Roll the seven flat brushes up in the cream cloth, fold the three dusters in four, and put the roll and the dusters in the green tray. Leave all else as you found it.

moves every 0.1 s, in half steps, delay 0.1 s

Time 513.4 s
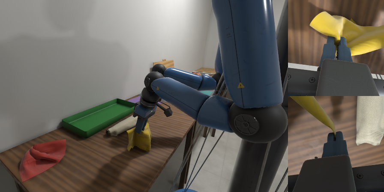C518 R508587438481598494417487554003e599536436 L498586391478597514554500584009e556530316

R510534513490500500500 L529536508502500503500
R511534512490500500500 L529536508
R511534512488500501500 L528534507501500502500
R510532513488498501500 L527532510501500502500
R510530513490498500500 L527532510501500502500
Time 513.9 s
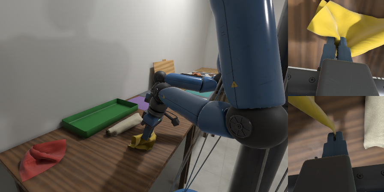C518 R510595441480597484417492555003e600536435 L505595393476596515554500584009e552529312

R508526511490500500500 L524530509501500502500
R508524511492500499500 L523526508501500502500
R507520512493500500500 L522524509
R507518512493500500500 L523522510
R507514512494500499500 L519518508
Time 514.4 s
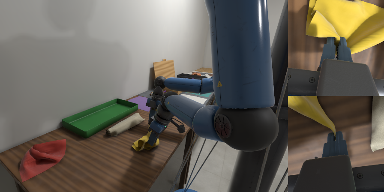C518 R513603445480595474416497554003e599536435 L512604396474595517554500584009e543529311

R504508509496500498500 L514512505
R502504506 L508506501
hold
R498498501500502500500
hold
L500500497498502501510
